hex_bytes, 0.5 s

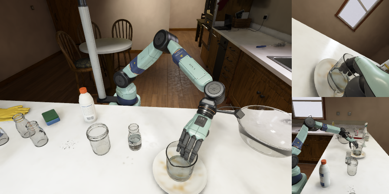R 163 486 363, -19 96 -22, -57 -29 -77, 67, tips 10 8 124, 21 89 125, 4 91 125, -12 91 122, -28 103 103. Camera 554, -1 55 84, 100 3 0

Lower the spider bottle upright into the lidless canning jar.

7E68E153280080080049180080080080D819815800800800800800800800800800
